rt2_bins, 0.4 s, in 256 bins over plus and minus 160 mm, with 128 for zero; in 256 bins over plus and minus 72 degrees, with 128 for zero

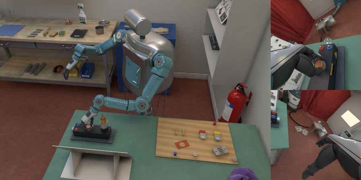R 472 -315 249, 0 0 -100, 100 0 0, 96, tips 15 -12 123, 21 106 124, 4 106 125. L 560 98 96, 1 -2 -100, -100 -8 -1, 24, tips 17 -28 124, 24 -67 126, 6 -66 125. Base. Camera 866 1157 1283, -43 -64 -64, -83 56 -1

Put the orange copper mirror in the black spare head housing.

0 128 128 128 128 128 128 0 128 128 128 128 128 128 128 128 128 128 128 126 128 128 128 230 127 128 127 127 129 127 128 128 128 128 128 128
